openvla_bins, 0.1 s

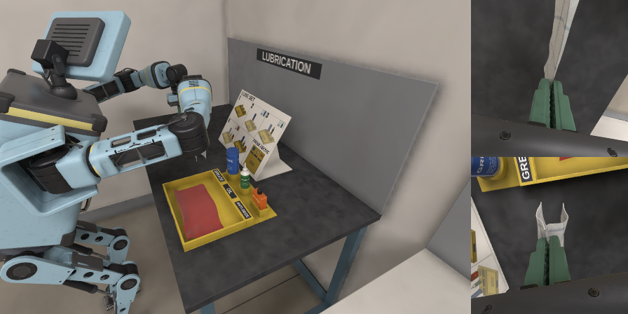R -152 -92 986, 2 84 54, -87 28 -41, 3. L -254 -188 1138, 0 85 53, -87 26 -41, 3. Base. Camera 629, -1 -84 -53

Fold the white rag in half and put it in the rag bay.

131 125 124 128 128 128 12 130 125 123 128 128 128 12 128 128 128
